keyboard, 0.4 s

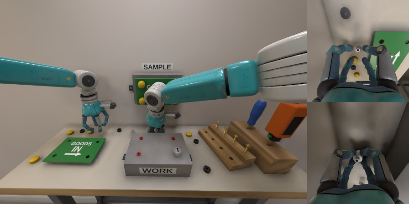R 13 330 384, 1 96 27, -71 20 -67, 16, tips 0 -15 122, 15 0 123, 0 15 123, -14 0 123. L -253 299 376, 0 100 0, 70 0 -72, 34, tips 0 24 123, 24 0 123, 0 -24 123, -24 0 123. Base. Head 0 25. Camera 348, 0 42 91, 100 0 0

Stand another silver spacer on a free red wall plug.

R> d5 r17 w2 i6 l1 x15
